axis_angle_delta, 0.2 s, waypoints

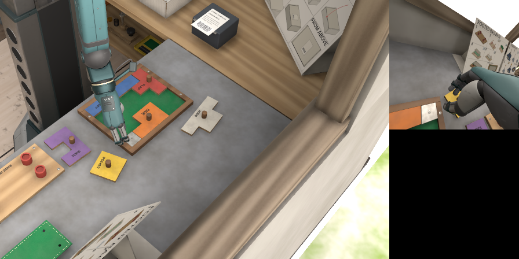R 533 -156 90, 12 18 -98, 79 -61 -2, 27, tips 15 26 125, 24 67 125, 7 67 125. Base. Camera 1254 -688 1311, -39 45 -80, 69 72 7

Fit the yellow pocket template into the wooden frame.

position: 1.2 -5.1 -1.0; rotation: -0.65 0.52 0.56 8.1; thumb: 0.0 -0.1 0.0; index: 0.0 0.0 0.0; middle: 0.0 0.0 0.0
base: 0.0 0.0 0.0
